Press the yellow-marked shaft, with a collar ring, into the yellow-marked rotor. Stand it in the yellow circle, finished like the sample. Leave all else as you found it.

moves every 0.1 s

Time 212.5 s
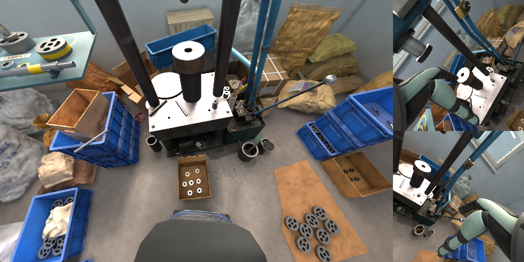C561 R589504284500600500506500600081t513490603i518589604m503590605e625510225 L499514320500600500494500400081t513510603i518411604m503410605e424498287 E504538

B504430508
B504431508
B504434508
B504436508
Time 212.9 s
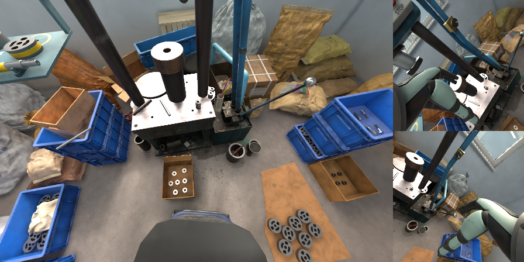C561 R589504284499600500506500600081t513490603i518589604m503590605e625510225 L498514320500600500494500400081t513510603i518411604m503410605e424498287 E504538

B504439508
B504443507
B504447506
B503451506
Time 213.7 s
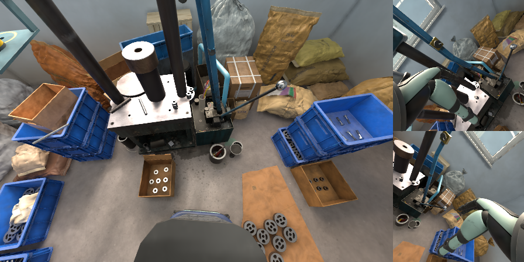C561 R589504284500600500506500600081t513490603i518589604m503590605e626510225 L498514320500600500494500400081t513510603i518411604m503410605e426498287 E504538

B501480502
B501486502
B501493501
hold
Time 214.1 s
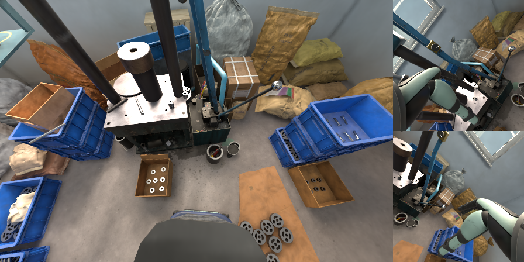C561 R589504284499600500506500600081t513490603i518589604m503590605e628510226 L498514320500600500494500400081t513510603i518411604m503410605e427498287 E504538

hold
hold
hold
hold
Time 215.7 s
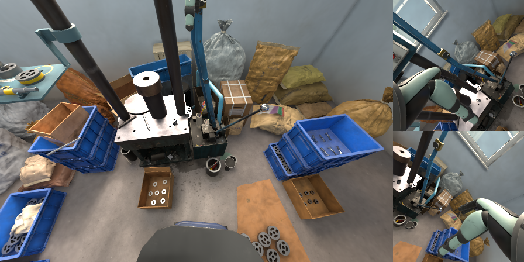C555 R590509296499600500507500600081t513490603i518589604m503590605e628515234 L500519332500600500493500400081t513510603i518411604m503410605e429495287 E504538

R499483501e499479497 L499484500e502479493
R499490502e501482495 L499491501e501483496
R499497502500500500500 L499498502499500500500e501493500
Le501501502
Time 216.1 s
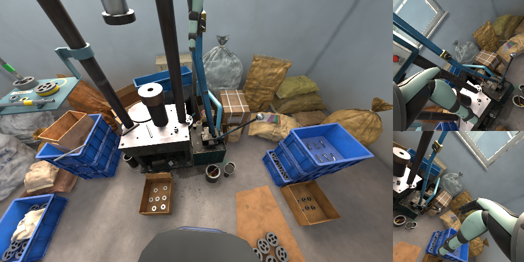C552 R591515302499600500507500600081t513490603i518589604m503590605e629516237 L500525338499600499493499400081t513510603i518411604m503410605e429496290 E504538

R499500501 L499501501
R498497500500500500500
hold
hold
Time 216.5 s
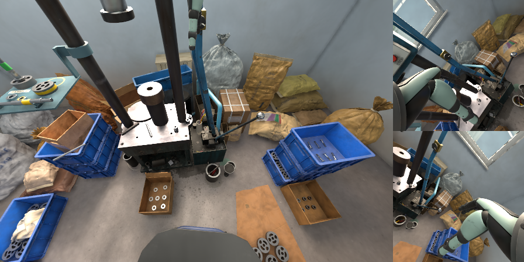C552 R590514302499600500507500600081t513490603i518589604m503590605e629516236 L500525338499600499493499400081t513510603i518411604m503410605e429496289 E504538

L498498497500500499500
L499501499499501498500
R499498500 L500503501498501496500
L500506502497502495500e495514509
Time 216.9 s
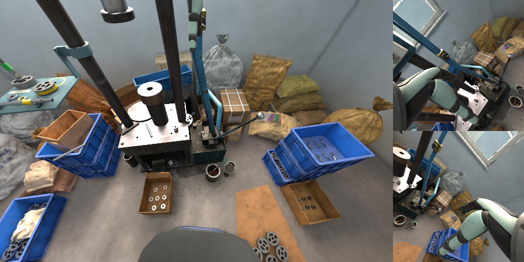C552 R591514302499600500507500600081t513490603i518589604m503590605e629516237 L501526338503600497492497400081t513510603i518411604m503410605e428498290 E504538

L499507502496502494500e493519511
L498509502495502492500e491522512
L498510502494503489500e488525512
L496510503494502488500e486529512
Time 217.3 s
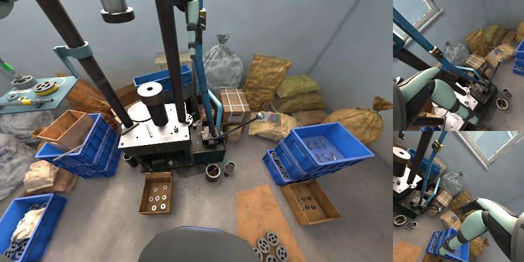C552 R591514302499600500507500600081t513490603i518589604m503590605e629516237 L501531339517598489487491401081t513510603i518411604m503410605e424507295 E504538

L493511505494501487500e485534512
L489511507493501485500e481536510
L484512509493500483500e479540507
L479511511494498483500e477544504
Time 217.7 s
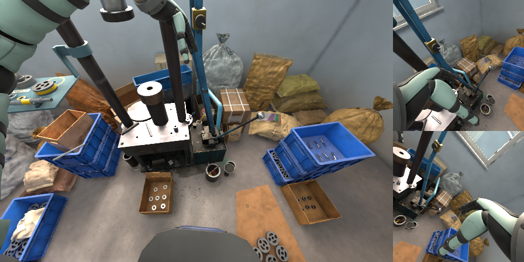C552 R591514302499600500507500600081t513490603i518589604m503590605e629516236 L496536343539590479484484403081t513510603i518411604m503410605e415522299 E504538

L472510512495496482500e477546501
L465511514495494481500e473547495
L458512515496492482500e472546489
L450513516498489483500e471546483
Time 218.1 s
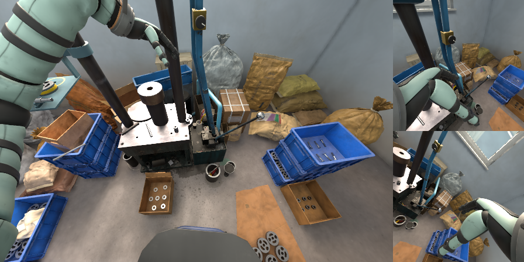C552 R591514302499600500507500600081t513490603i518589604m503590605e629516236 L481541350564574480490482402081t513510603i518411604m503410605e403543296 E504538

L441513514499487483500e469545477
L433513511500485484500e469542471
L427514508501483487500e470538465
L421513503502482490500e471532460
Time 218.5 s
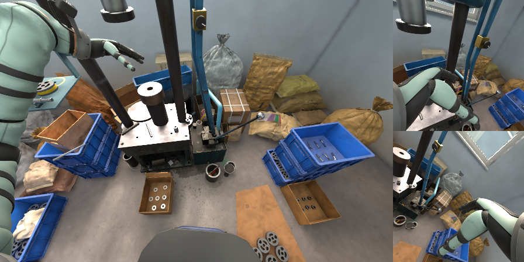C552 R591514302499600500507500600081t513490603i518589604m503590605e629516236 L451547355582557498510483402081t513510603i518411604m503410605e389561283 E504538

L418511496504481492500e472527455
L416509489505480495500e473520452
L416505483505480499500e475512450
L419501477505480502500e478505449
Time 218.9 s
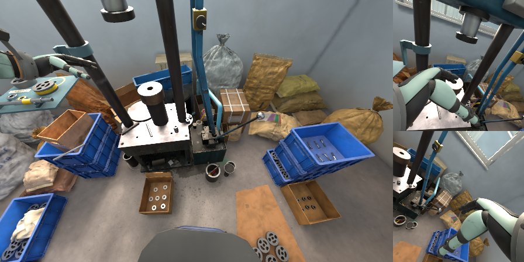C552 R591514302499600500507500600081t513490603i518589604m503590605e629516237 L414550351581551528538490408081t513510603i518411604m503410605e377570261 E504538

L425499472505481506500e481499449
L433501468502483510500e484493451
L441506466498485513500e487488453
L447511465495487514500e490485456
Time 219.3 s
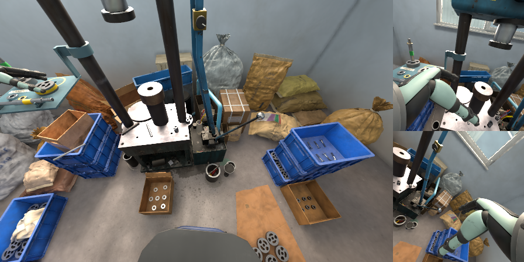C552 R591514302499600500507500600081t513490603i518589604m503590605e629516237 L384553338563562547560499420081t513510603i518411604m503410605e369568239 E504538

L453515463491489516500e493483460
L458515463489491517500e495478463
L462512464488492517500e497475465
Re500500501 L468509465487493516500e498473471
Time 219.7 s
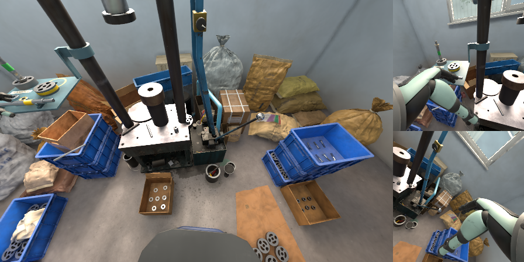C552 R591514303499600500507500600081t513490603i518589604m503590605e630517237 L367560324542579544569503428081t513510603i518411604m503410605e367560221 E504538

L472505467487494516500e500471475
L476502471488495515500e501473481
L480499474488496514500e502472483
L484498477489497513500e503473486
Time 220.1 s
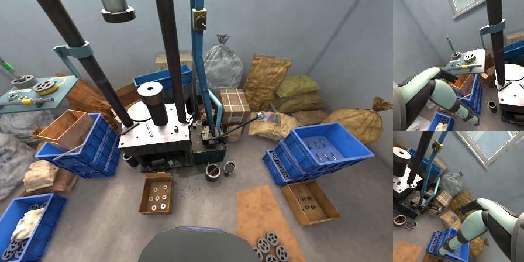C552 R591514302499600500507500600081t513490603i518589604m503590605e629516237 L354561309517594529574508433081t513510603i518411604m503410605e368548211 E504538

L486495479490498512500e503475490
L489495482490498511500e503478493
L492495485491499510500e503480496
L493495488493499509500e503482497
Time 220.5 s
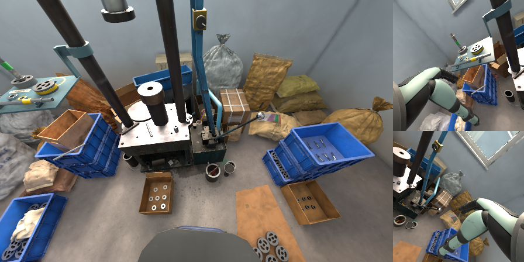C552 R591513302499600500507500600081t513490603i518589604m503590605e629516237 L349559302501599516574510433081t513510603i518411604m503410605e369538207 E504538

L494495490494499507500e503484497
L496495492495500505500e502488500
L498496494496500504500e501491501
L499497496497500503500e501493501
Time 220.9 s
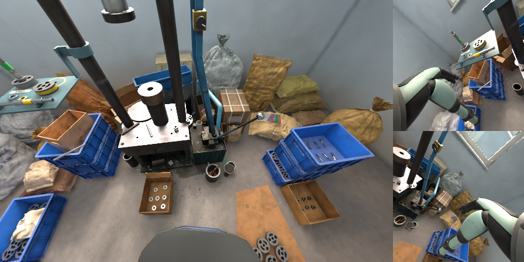C552 R591514302499600500507500600081t513490603i518589604m503590605e629517237 L346558299493599509573511433081t513510603i518411604m503410605e370533206 E504538

L499497497498500502500e501495500
hold
hold
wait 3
L501498499
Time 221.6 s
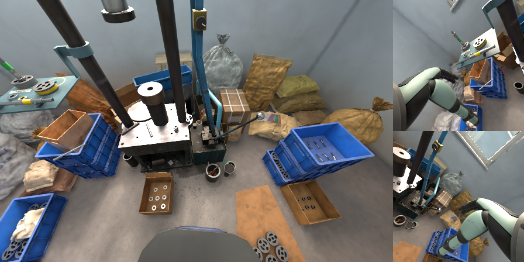C552 R591514302499600500507500600081t513490603i518589604m503590605e629516237 L346558299492599508573511433081t513510603i518411604m503410605e370531206 E504538

L501497498
L501497498
hold
hold
Le498506502
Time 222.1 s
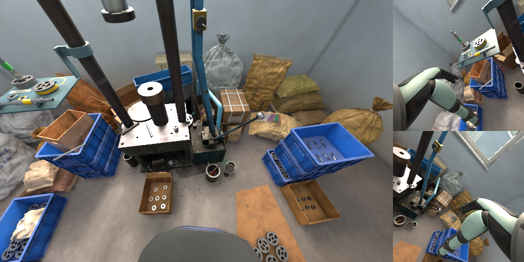C552 R591514302499600500507500600081t513490603i518589604m503590605e629516237 L346558298492599507573511433081t513510603i518411604m503410605e370531206 E504538

Le495520506
Le494528508
Le495528510
Le496529511
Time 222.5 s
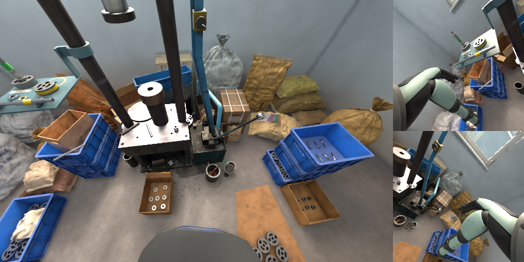C552 R591514302499600500507500600081t513490603i518589604m503590605e629516237 L346558298492599508573511433081t513510603i518411604m503410605e368542209 E504538

Le496532516
Le497531517
Le500529518
Le500529522
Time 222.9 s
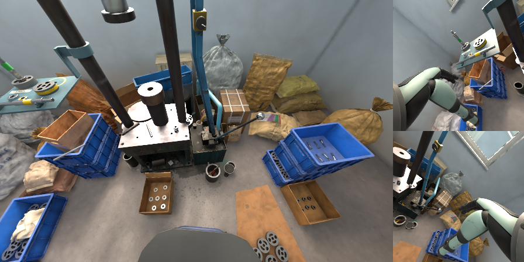C552 R591514302499600500507500600081t513490603i518589604m503590605e629517237 L346558298492599508573511433081t513510603i518411604m503410605e367556216 E504538

Re500499501 Le501529523
Le503527525
Le505527526
Le506524525
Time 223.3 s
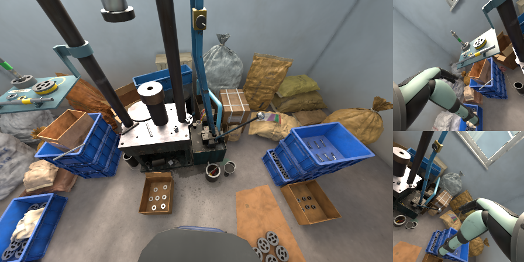C552 R591513302499600500507500600081t513490603i518589604m503590605e629516237 L346557298492599508573511433081t513510603i518411604m503410605e369568226 E504538

L501498499
hold
hold
hold
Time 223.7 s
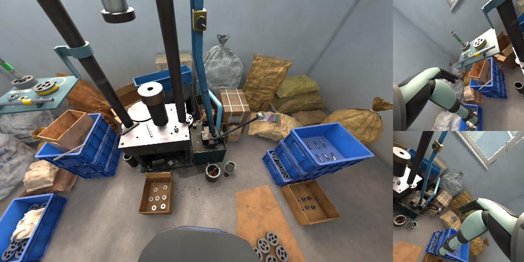C552 R591514302499600500507500600081t513490603i518589604m503590605e629517237 L346558298492599508573511433081t513510603i518411604m503410605e369571230 E504538

hold
E508494
E532477
E564453
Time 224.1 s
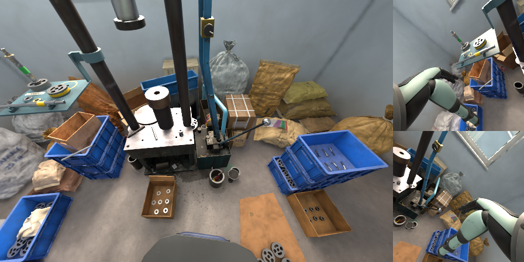C549 R596515295499600500514500599081t513490603i518589604m503590605e629517227 L352559309492599508568511428081t513510603i518411604m503410605e370572238 E508535

E594431
E611418
E611418
E592432
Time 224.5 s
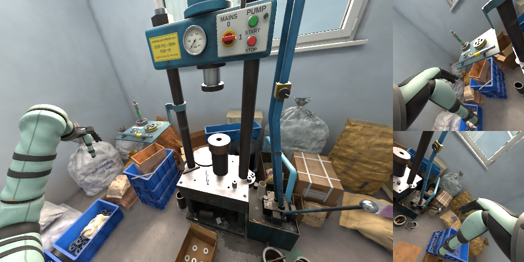C527 R613522245499600500556500583081t513490603i518589604m503590605e615525169 L400566363497599511530511405081t513510603i518411604m503410605e385579292 E535516

E558457
hold
hold
hold
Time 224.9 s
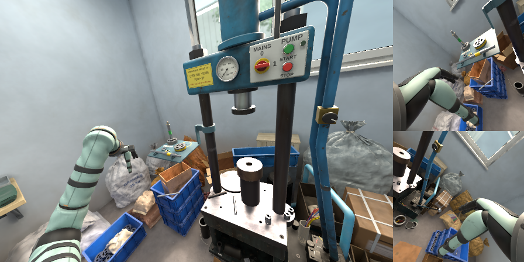C520 R614525228499600500567500574081t513490603i518589604m503590605e604528153 L420569376498599511516511402081t513510603i518411604m503410605e395582308 E543510

hold
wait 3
B505500500
B515501500
B527501501
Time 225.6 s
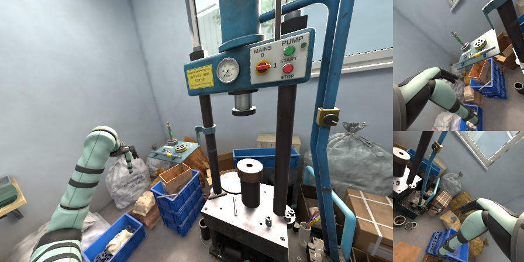C519 R615525228500600501567499574081t513490603i518589604m503590605e605528154 L421569377499599512516512402081t513510603i518411604m503410605e397583310 E543510

B537502501
B546502501
B553503501
B559503501
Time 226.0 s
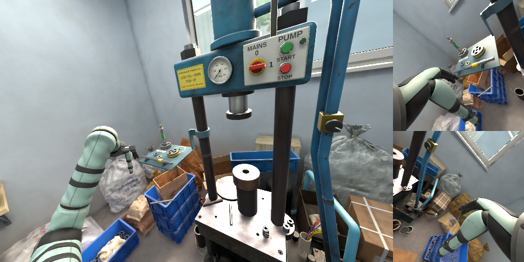C520 R615525228500600500567500574081t513490603i518589604m503590605e605528153 L421569376498599511516511402081t513510603i518411604m503410605e396582308 E543510

B562503501
B563503501
B561503501
B557503501
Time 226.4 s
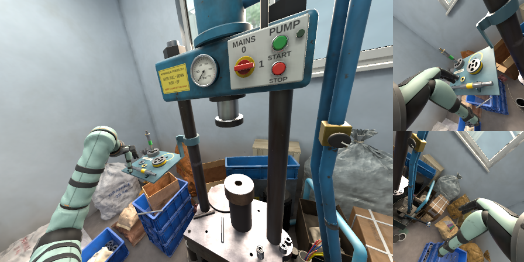C520 R614525228499600500567500574081t513490603i518589604m503590605e604527152 L420569376498599511516511402081t513510603i518411604m503410605e395582307 E543510

B552503501
B545502501
B536502501
B525502501
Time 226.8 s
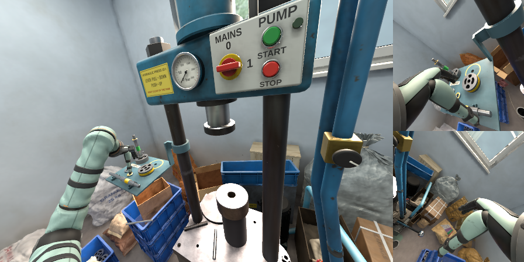C520 R614525227499600500567500574081t513490603i518589604m503590605e603527151 L420569376498599511516511402081t513510603i518411604m503410605e394582307 E543510

B514501500
hold
hold
hold
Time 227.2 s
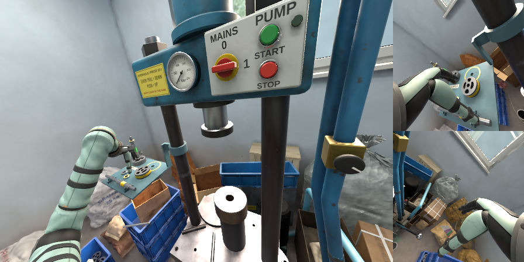C520 R614525227500600500567500574081t513490603i518589604m503590605e604528152 L420569376498599511516511402081t513510603i518411604m503410605e395582307 E543510

hold
L502500502
hold
hold
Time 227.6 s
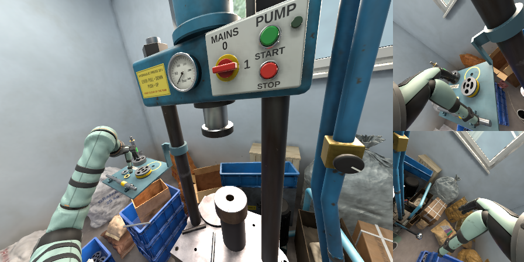C520 R614525228499600500567500574081t513490603i518589604m503590605e604528152 L420569376498599511516511402081t513510603i518411604m503410605e395582308 E543510

hold
hold
hold
Lt500501500i500499500
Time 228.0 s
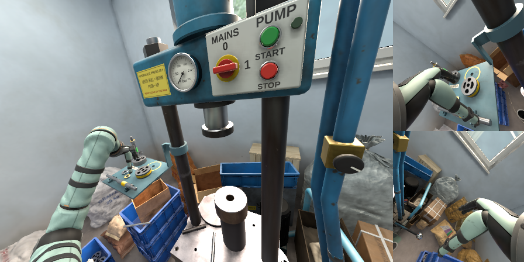C520 R614525228500600500567500574081t513490603i518589604m503590605e604528153 L420569376498599511516511402081t513510603i518411604m503410605e396582308 E543510

Lt500505498i500494497m500497498
Lt498512493i500486492m500490494
Lt499516490i500481488m500483490
Lt500515489i500484489m500483489
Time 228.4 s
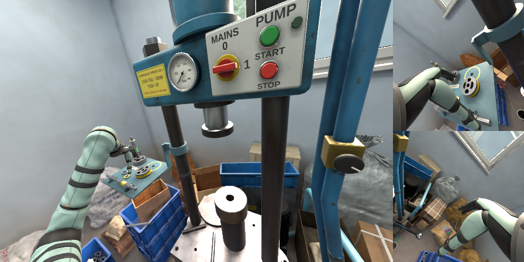C520 R614525228499600500567500574081t513490603i518589604m503590605e604528153 L420569376498599511516511402081t511522597i518401599m503401600e396582308 E543510

Lt500510491i500489491m500489491
Lt500505495i500494494
Li500495494m500498498
Lt501501499i500496495
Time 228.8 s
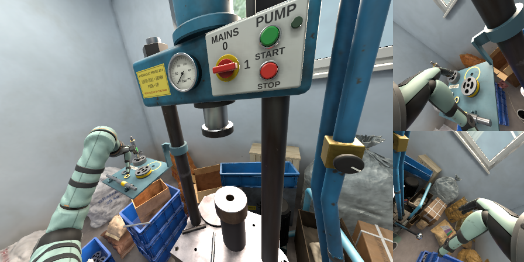C520 R614525228499600500567500574081t513490603i518589604m503590605e604528153 L420569376498599511516511402081t512531589i517391593m503390591e396582308 E543510

R497499501501499499500t500504501i500497501m500496500 L499499501t501497503i500512506m500504503
R489499508502495497500i500495501m500495500 L497503510500498500500t501491507i500511507m500509507
R478499517504491495500t500504501m500495500 L495508521500496500500t500489509i500507505m500512509
R467499527507487492500t500506500i500495500m500495500 L492512531500494500500t500491507i500504503m500505504
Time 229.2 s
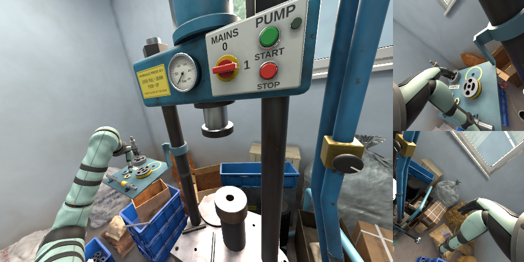C520 R609525232504600504562495579079t513494604i518584605m503585605e605527154 L419571381498599511519511402081t513524595i517400598m503398597e398583310 E543510

R459498534509483490500t500506500i500495500m500495500 L491514537501493500500m500505503
R456497536511481489500i500495500m500495500 L491514538501493500500t500500499i500505502m500502500
R455495535512480488500t500505500i500495500m500495500 L492512533501494500500t500507495i500501501m500500501
R456493534512480488500t500505500i500495500m500495500 L494508524501495501500t500501499m500501501
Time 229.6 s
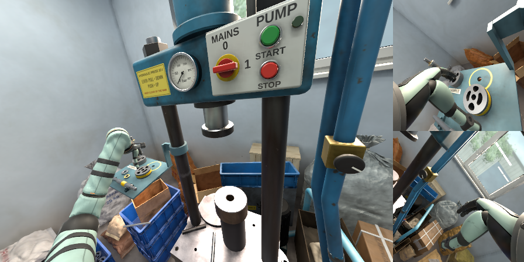C520 R591524248518596521536473590066t513500604i518578605m503579605e609527163 L415578397497599510528510405081t513521597i517404600m503401600e403582316 E543510

R458491532512480488500t500505500i500495500m500495500 L496505515t500494503i500503501m500501500
R460490531512480488500t500505500i500495500m500495500 L498501506501499500500t500482507i500512503m500506501
R461488530513480488500t500505500i500495500m500495500 Lt500501499i500499499m500500501
R462486528513480487500t500505500i500495500m500495500 Lt500502499i500497499m500499500
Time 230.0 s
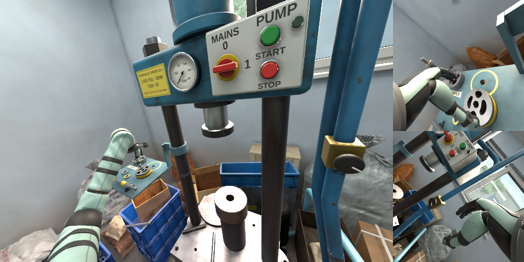C520 R574520263526586544502454589053t513506604i518571605m504573605e612527180 L414579402497599510531511406081t513513601i517410602m503404601e405581317 E543510

R464484527513481487500t500505500i500495500m500495500 L500498498501500500500t500496501i500502501m500501500
R466483526514481487500t500504500i500495500m500495500 Lt500502500i500497499m500499500
R468481524514481487500t500504500i500495500m500495500e500515545 Lt500499501i500501501m500502501
R470480523514482488500t500504500i500495500m500495500e498515543 Lt500505498i501495498m500499500
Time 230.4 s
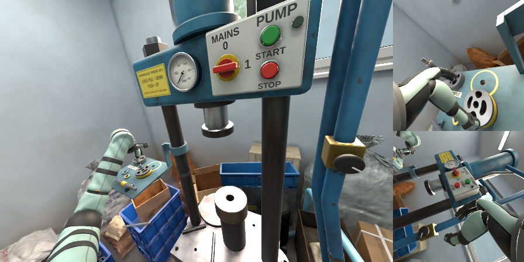C520 R559512276526570567467441574042t513511604i518565605m504567605e612530198 L414580402497599511531511406081t513515600i517406601m503403601e405581317 E543510

R471478522514482488500t500504500i500495500m500495500e495516541 Lm500499500
R472476521514482487500t500504500i500495500m500495500
R473474520515482487500t500504500i500495500m500495500
R475475518515482487500t500504500i500495500m500495500
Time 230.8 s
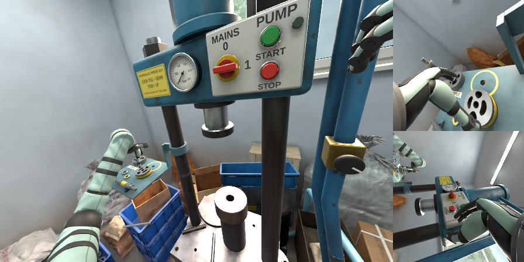C520 R546502287516550585438438548031t513516604i518559605m504560605e609535215 L414580402497599511531511406081t513518599i518403600m503402601e405581317 E543510

R477473518515482487500t500504500i500495500m500495500
R478472517515483488500t500504500i500494500m500495500
R481472514514484489500t500504500i500494500m500495500
R486478510511488491500t500505500i500494500m500495500
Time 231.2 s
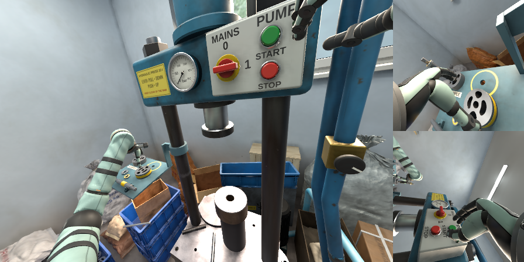C520 R535490295500529596418445517020t513520605i518552606m504554605e603538227 L414580401497599511531511406081t513518599i518403600m503402601e405581317 E543510

R491485506508492495500t500505500i500494500m500495500
R496492501504496498500t500505500i500494500m500495500
Rt500505500i500494500m500495500
Rt500505500i500495500m500495500
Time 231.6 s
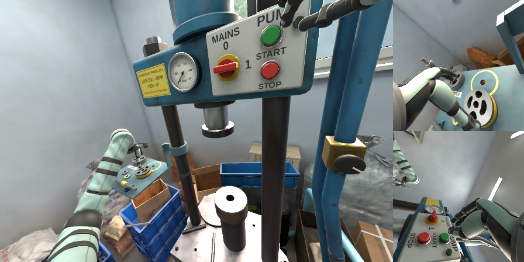C520 R533486297494523597415448507008t513526605i518546606m504548606e601538230 L414580401497599511531511406081t513518599i518403600m503402601e405581317 E543510

Rt500505500i500496499m500495500
R500499499t500505500m500495500
Rt499505500
R500499498t500506500
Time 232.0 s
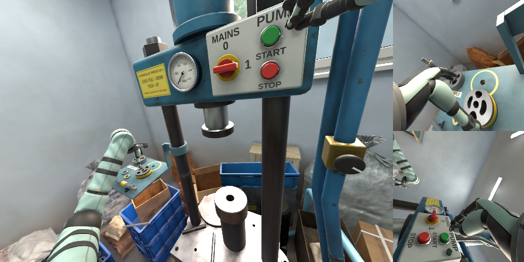C520 R533486297494523597415448507000t513531605i517540605m504542606e601538230 L414580401497599511531511406081t513518599i518403600m503402601e405581317 E543510

Rt500504499i500501500
Rt501506498i500499500m500499499
Rt500504498
R500498497t501505498
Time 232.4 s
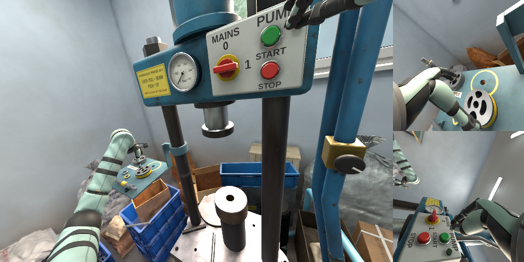C520 R533486297494523597415448507000t512533605i518541605m504541605e601538230 L414580401497599511531511406081t513518599i518403600m503402601e405581317 E543510

R500497496t501505499 L501497498
Ri500497499m500499500
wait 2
Rt500504499i499498499
hold
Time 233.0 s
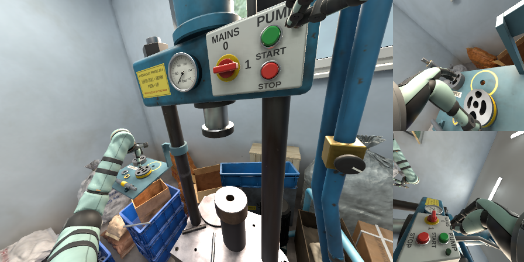C520 R533486297494523597415448507000t513534605i518541605m504541605e601538230 L415579401497599511531511406081t513518599i518403600m503402601e405581317 E543510

Rt500503499
Ri500499500
hold
hold
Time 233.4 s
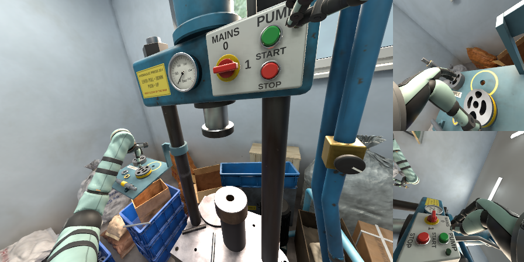C520 R533486297494523597415448507000t512533605i518541605m504541605e601538230 L415579401497599511531511406081t513518599i518403600m503402601e405581317 E543510

hold
Rt501504498i500498499
hold
Ri500498499
Rt501505499 L500499498500501500500
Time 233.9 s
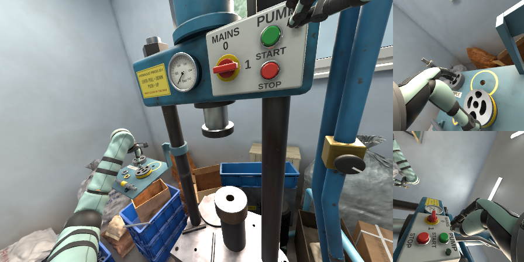C520 R533486297494523597415448507000t512533604i518540605m504541605e601538230 L415579401497599511531511406081t513518599i518403600m503402601e405581317 E543510

L500502498500507500500
L500506498500514500500
L499510497500520500500
Rt501504499i500501500 L499513496500525500500e501515495
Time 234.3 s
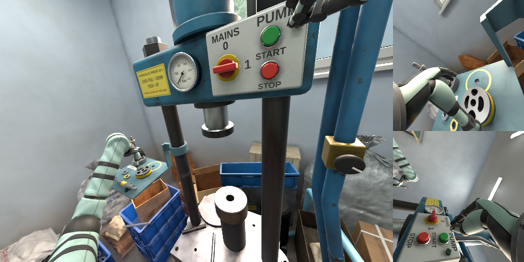C520 R533485297494523597415448507000t512533605i518540605m504541605e601538230 L414584401499599511507511401081t513518599i518403600m503402601e404584315 E543510

L500514496500527500500
L500514497501525500500
Rt501504498 L500516497501519500500
L500518497500512500500
